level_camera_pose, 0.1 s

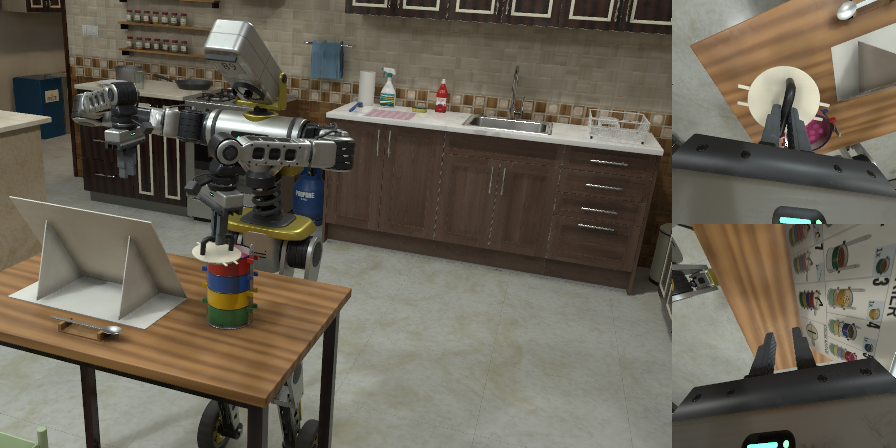R -534 471 1709, 1 100 1, -33 1 -94, 24. L -237 525 1389, -8 100 3, -62 -7 78, 11. Base. Camera 786, 2 32 95, 100 -6 0
R366618677501600501467501406024 L441631597492600503438493578011 B500500500

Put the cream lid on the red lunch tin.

L440627609490599504419490558000
